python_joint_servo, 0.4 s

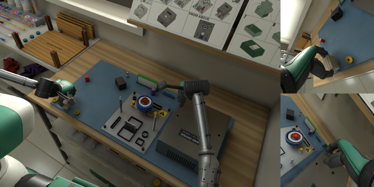R joints 121 73 -97 94 89 -66 11, 583 -377 168, 0 -1 -100, 98 18 0, 11, tips 15 34 124, 24 60 125, 6 60 126, -10 41 66, -21 39 59. L joints 133 40 -123 124 63 -73 80, 495 128 60, 1 26 -97, -100 6 0, 51, tips 15 -14 124, 24 -80 125, 6 -80 125, -10 -41 57, -22 -41 53. Torso joints 185. Base. Camera 20 -381 811, 63 20 -75, 34 -94 4
right.servo_j([2.120, 1.281, -1.691, 1.633, 1.557, -1.148, 0.186])
right.gripper.move(0.011)
right.move_thumb(0.015, 0.034, 0.124)
right.move_index(0.024, 0.060, 0.125)
right.move_middle(0.006, 0.060, 0.126)
right.move_ring(-0.010, 0.041, 0.066)
right.move_little(-0.021, 0.039, 0.059)
left.servo_j([2.318, 0.692, -2.141, 2.166, 1.099, -1.276, 1.404])
left.gripper.move(0.051)
left.move_thumb(0.015, -0.014, 0.124)
left.move_index(0.024, -0.080, 0.125)
left.move_middle(0.006, -0.080, 0.125)
left.move_ring(-0.010, -0.041, 0.057)
left.move_little(-0.022, -0.041, 0.053)
torso.move(0.185)
base.move(0.000, 0.000, 0.000)

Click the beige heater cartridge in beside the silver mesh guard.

right.servo_j([2.168, 1.278, -1.745, 1.631, 1.571, -1.138, 0.185])
right.gripper.move(0.010)
left.servo_j([2.376, 0.658, -2.041, 2.133, 1.220, -1.199, 1.174])
left.gripper.move(0.037)
left.move_thumb(0.016, -0.029, 0.122)
left.move_index(0.024, -0.071, 0.124)
left.move_middle(0.007, -0.072, 0.123)
left.move_ring(-0.011, -0.042, 0.057)
left.move_little(-0.022, -0.042, 0.051)
